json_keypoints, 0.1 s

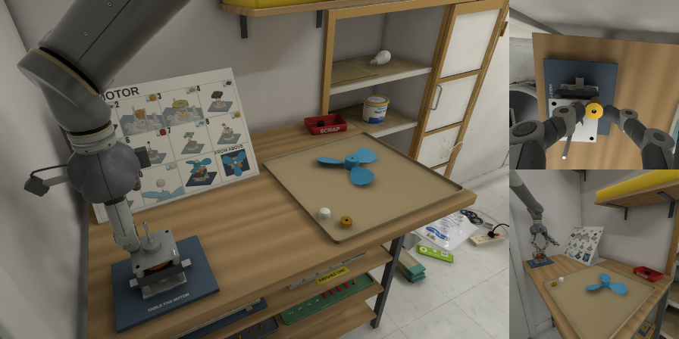R 573 521 111, 0 0 -100, 100 3 0, 23, tips 0 -24 176, 30 122 160, 0 22 178, -30 125 157. Base. Camera 117 463 488, 78 -32 -55, -41 -91 -5
{"arm": {"points": [573.2, 520.9, 231.5, 551.8, 520.4, 111.5, 594.4, 521.5, 111.5], "thumb": [0.0, -24.0, 176.0], "index": [30.3, 121.8, 159.6], "middle": [0.0, 21.8, 177.8], "ring": [-30.3, 124.9, 156.8]}, "base": [0.0, 0.0, 0.000]}

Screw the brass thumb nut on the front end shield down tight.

{"arm": {"points": [573.1, 520.6, 231.2, 560.1, 524.1, 111.2, 585.9, 517.1, 111.2], "thumb": [0.0, -16.6, 173.0], "index": [30.3, 121.3, 160.1], "middle": [0.0, 9.9, 173.3], "ring": [-30.3, 120.9, 160.3]}, "base": [-0.1, 0.0, 0.000]}
